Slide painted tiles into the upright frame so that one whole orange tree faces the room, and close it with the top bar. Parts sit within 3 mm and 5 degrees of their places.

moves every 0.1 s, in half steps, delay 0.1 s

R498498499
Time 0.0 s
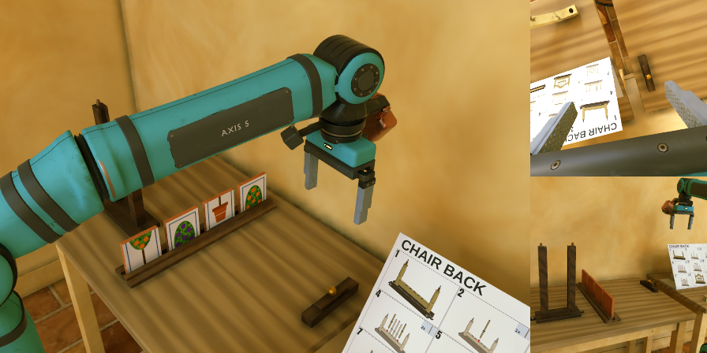C533 R534627423500600500441500581110

E492510
E475535
E454564
E440584
E443580
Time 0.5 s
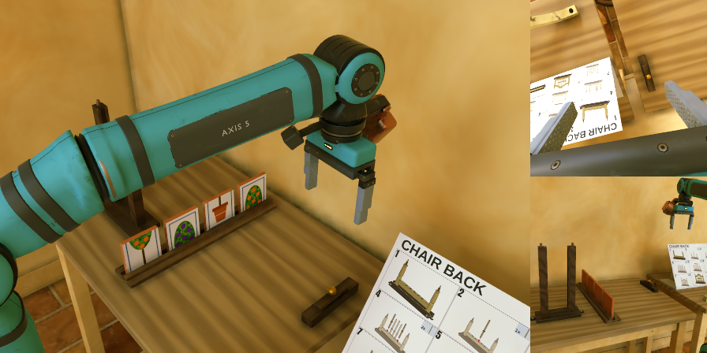C533 R534627423500600500441500581110

E460556
hold
hold
hold
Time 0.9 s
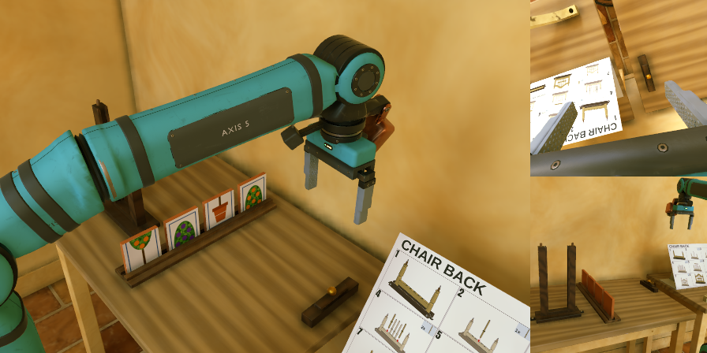C533 R534627423500600500441500581110

hold
hold
hold
R487510518500484500497
R475524541500464500492
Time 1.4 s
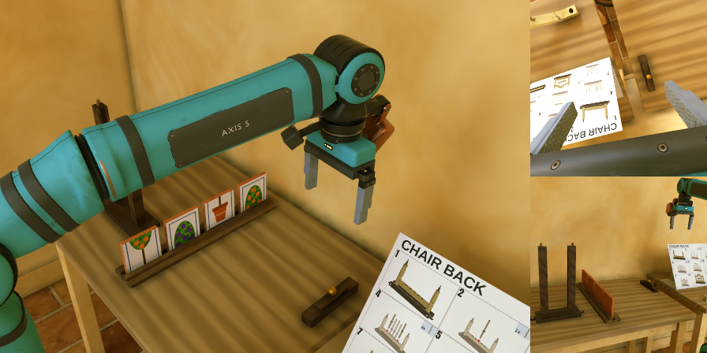C533 R534627424500600500440500580107

R459542572500440500500
R450554589500424500494
R443562600500414500500
R442566605500410500495
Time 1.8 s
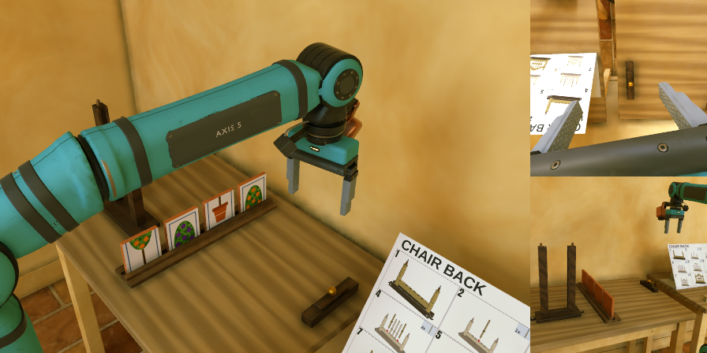C533 R526636438500600499413501550096

R439566606503410501500
R439566606503410501494
R440564606502410501500
R441566605500408500495
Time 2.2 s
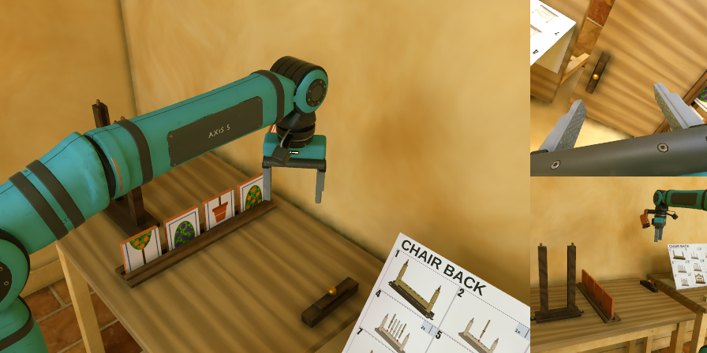C533 R517646454500600499400500504085

R441566607500408500500
R440568606502408500494
R440566607501410503500
R442564605501410503495
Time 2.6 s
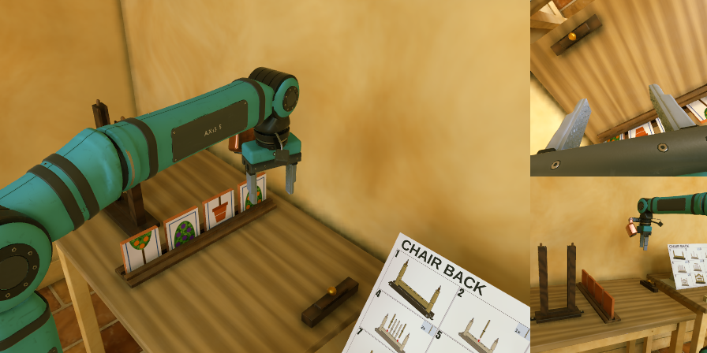C533 R506659475501600499416500445074

R443566606502410501500
R441566605502410501494
R441566605501410501500
R441564606501410502495
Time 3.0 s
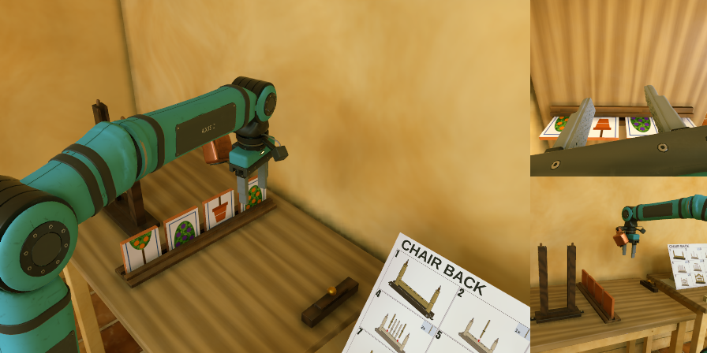C533 R497670491501600500451500413063

R442564606501408502500
R441564605501408502494
R441566604502410500500
R443566604502410500495
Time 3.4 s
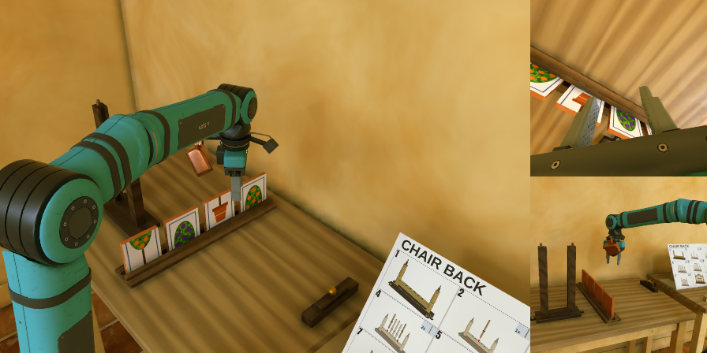C533 R486683512500600499511499401052

R443562601502412500500
R446558596500416502500
R456548579500432500500
R468536558502448501500
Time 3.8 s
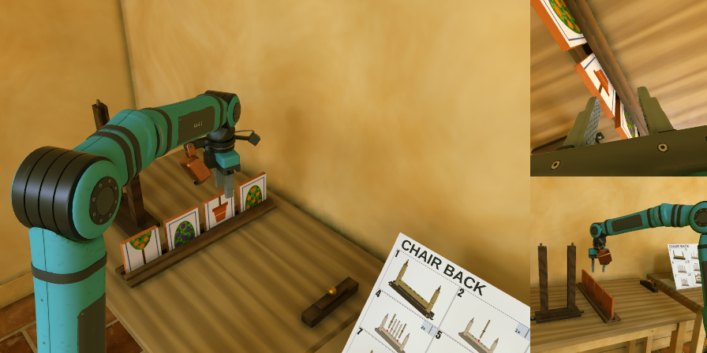C533 R477694529500600499557499418047

R481518531502470501500
R491506511502486501497
R496498502500498500497
R499496499500500500497
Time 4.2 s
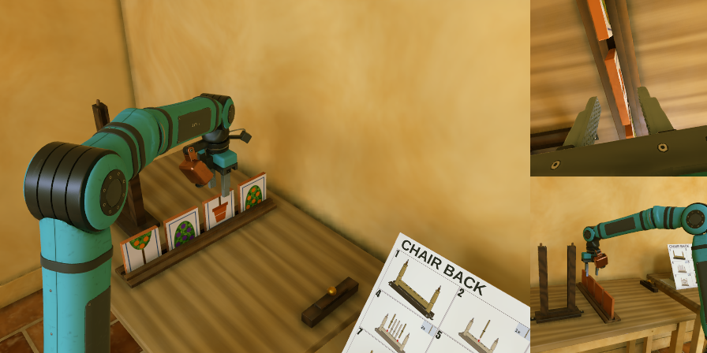C533 R474697534500600500568500427044

hold
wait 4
R501496496
R500494494
hold
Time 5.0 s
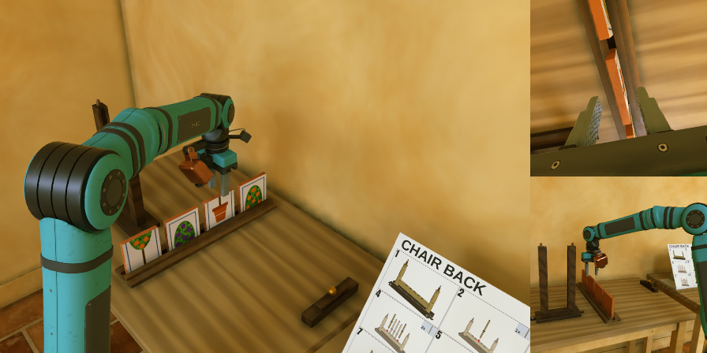C533 R474697534500600499568500426044

hold
hold
R501510499
R503526500
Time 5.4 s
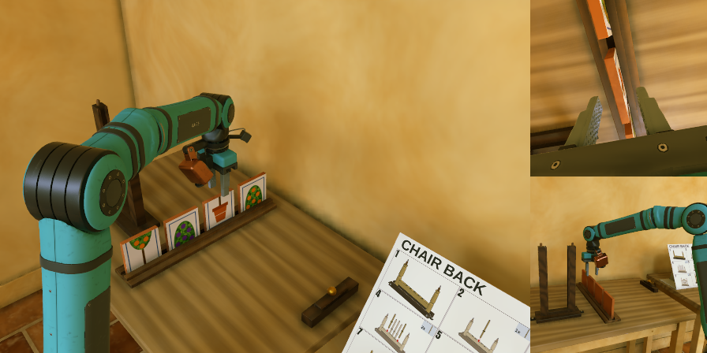C533 R474696533500600499568500426044

R501538501
R500540500
R499534499
R500528497
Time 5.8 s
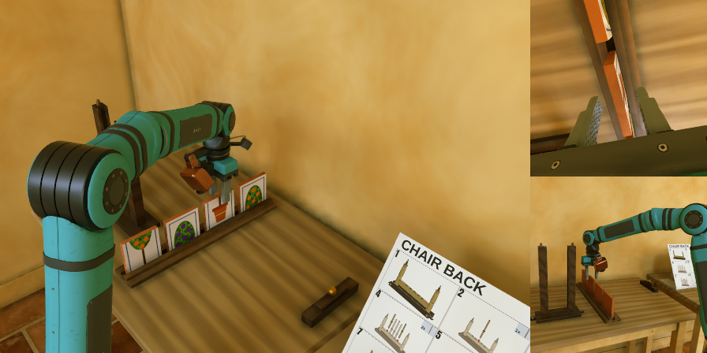C533 R475703534500600499568500426044

R500518497
R500508497
hold
R500496497501500499460
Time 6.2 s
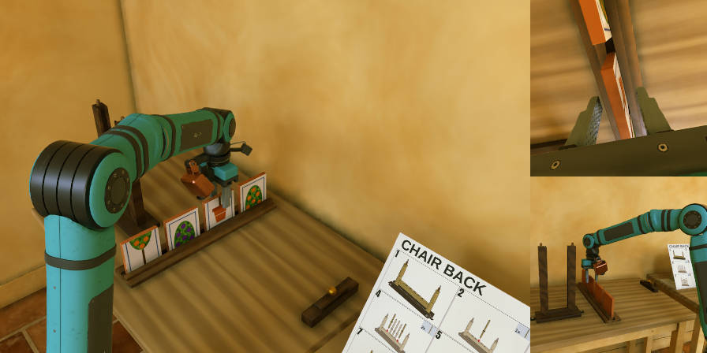C533 R475706534500600499568500426044

R500496497501500499460
R500496497501500499470
hold
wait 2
R499474499
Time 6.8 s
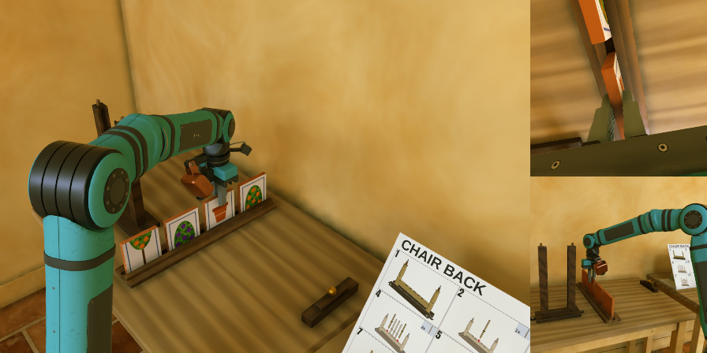C533 R475706534501600500568500426012

R499448499500502500500
R499412499500510500500
R499388499501522501500
R497370497501534501500
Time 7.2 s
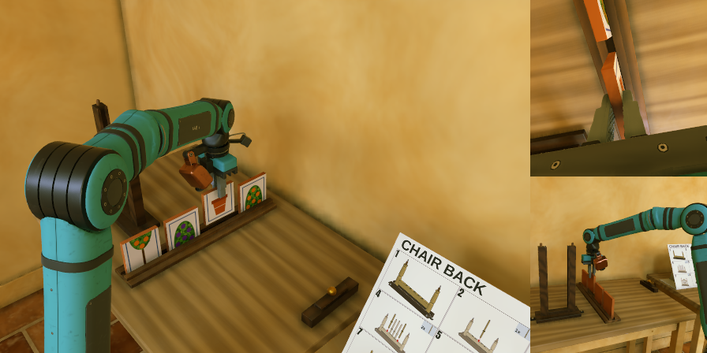C533 R474695534500600500564500423012

R494362498500540500500
R491362498500542500500
R488362500500544500500
R486362501500544500500
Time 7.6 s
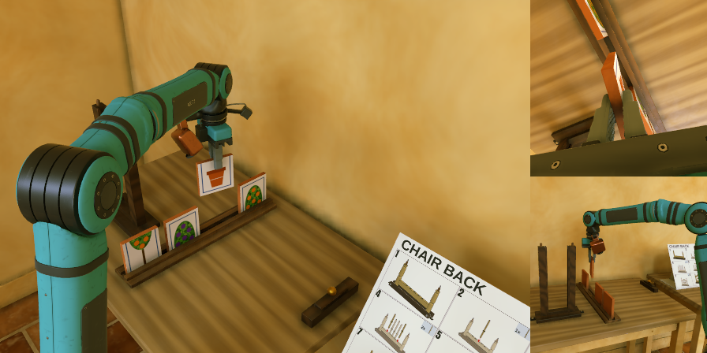C533 R473671534500600500543500410012

R482362500500546500500
R476364501500546500500
R470366503502548501500
R460368503502550500500
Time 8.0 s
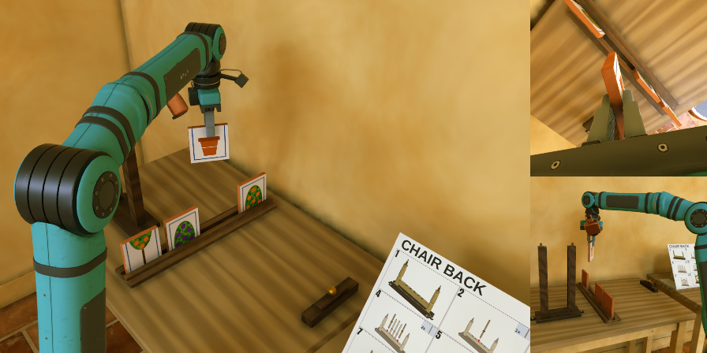C533 R470651534500600499520499402012

R450372506502552500500
R439380509500554500500
R426388512500556500500
R407406513500556500500
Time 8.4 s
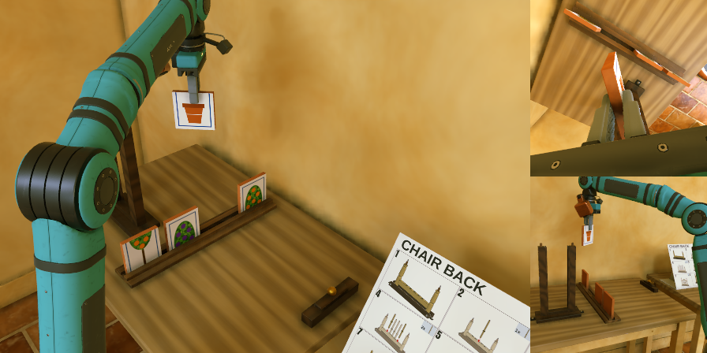C533 R460627536500600500484500401012

R393424514500554500500
R378452517500550500500
R371474519500546500500
R366492519500542500500
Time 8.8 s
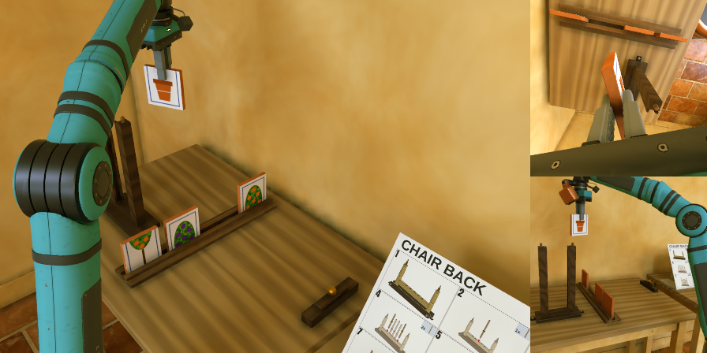C533 R440617540500600499454500411012

R367498517503542501500
R370502518503542501500
R376504518501540502500
R400510516500534500500
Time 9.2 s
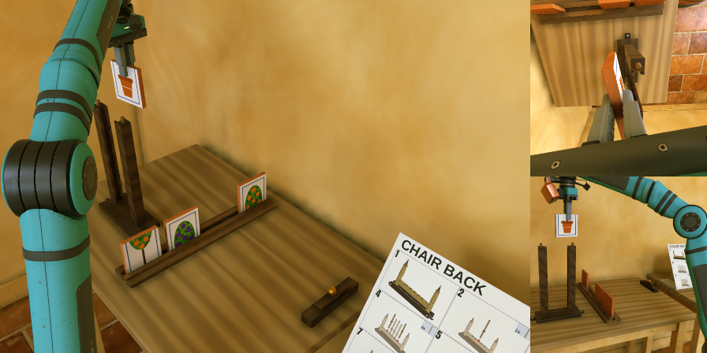C533 R417618543501600500433501426012

R427514509500526500500
R462508501
R483502498501506501500
R497496497
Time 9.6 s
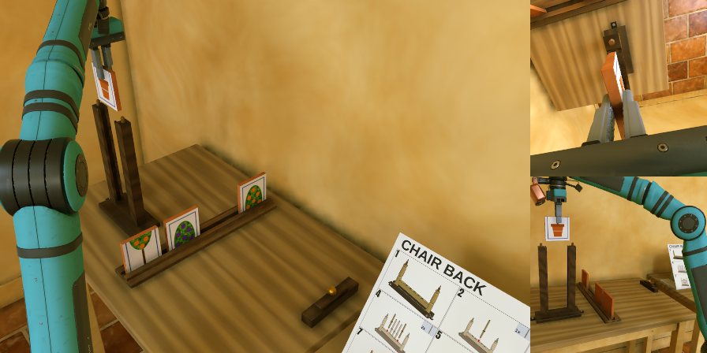C533 R408620545501600500425500434012

hold
hold
R500514497
R498530496
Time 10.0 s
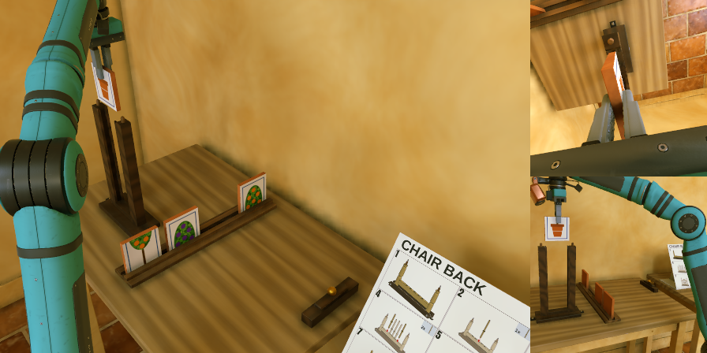C533 R408620545500600500425500434012

R500540497
R498538496
R500540497
R500550497
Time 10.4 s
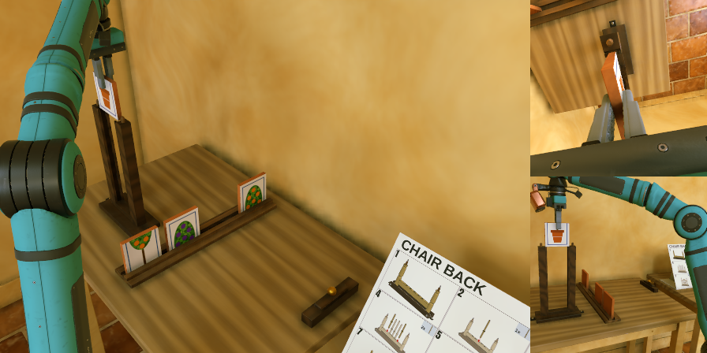C533 R408628545500600500425500434012

R500568497503500497500
R500582497507500492500
R501576498515500483500
R503562500525500474500
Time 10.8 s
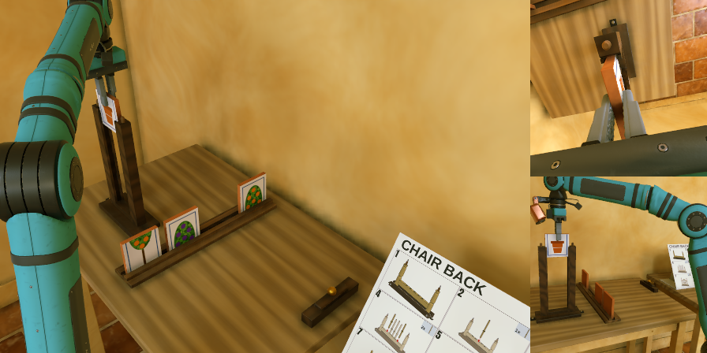C533 R407640545502600501425503434012

R504548501532500467500
R504546501533500462500
R503548500533500462500
R503552500532500464500
